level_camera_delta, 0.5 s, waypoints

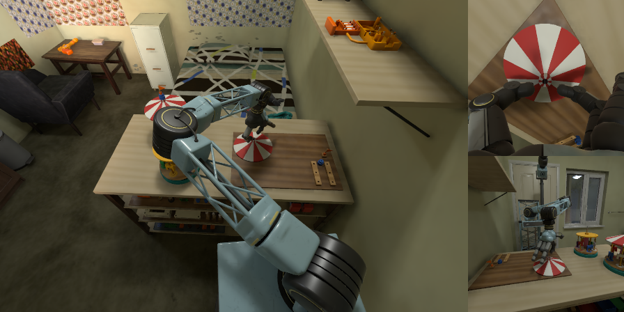R 111 801 756, 1 100 2, 72 -2 70, 39, tips 0 -32 158, 30 125 157, 0 30 160, -30 125 157. Camera 897, 0 79 61, 100 0 0

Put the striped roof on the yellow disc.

R501535500500500500501t500500500i500500499m500500500r500500500
